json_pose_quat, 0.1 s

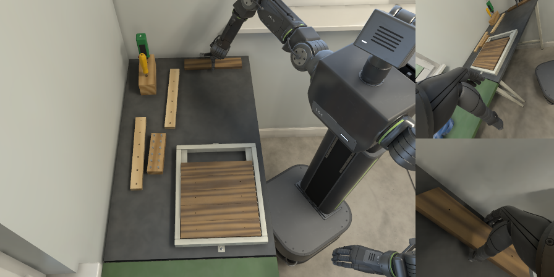R 132 -699 799, 7 -5 -100, -50 -87 0, 70, tips 13 -2 105, 17 81 106, 3 81 105, -11 82 102, -23 79 90. L 331 341 1018, 0 0 -100, -50 87 0, 81, tips 13 10 103, 18 -89 104, 3 -90 105, -11 -90 102, -24 -88 86. Base. Camera 792 322 1993, -28 -46 -84, -85 53 0
{"right": {"position": [0.132, -0.699, 0.799], "rotation": [0.013, 0.965, -0.257, 0.041], "gripper": 0.070, "thumb": [0.013, -0.002, 0.105], "index": [0.017, 0.081, 0.106], "middle": [0.003, 0.081, 0.105], "ring": [-0.011, 0.082, 0.102], "little": [-0.023, 0.079, 0.090]}, "left": {"position": [0.331, 0.341, 1.018], "rotation": [0.000, -0.258, 0.966, -0.002], "gripper": 0.081, "thumb": [0.013, 0.010, 0.103], "index": [0.018, -0.089, 0.104], "middle": [0.003, -0.090, 0.105], "ring": [-0.011, -0.090, 0.102], "little": [-0.024, -0.088, 0.086]}, "base": [0.000, 0.000, 0.000]}

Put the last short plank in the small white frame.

{"right": {"gripper": 0.068, "thumb": [0.013, -0.001, 0.105], "index": [0.017, 0.080, 0.106], "middle": [0.003, 0.078, 0.106], "ring": [-0.011, 0.079, 0.102], "little": [-0.023, 0.075, 0.091]}}
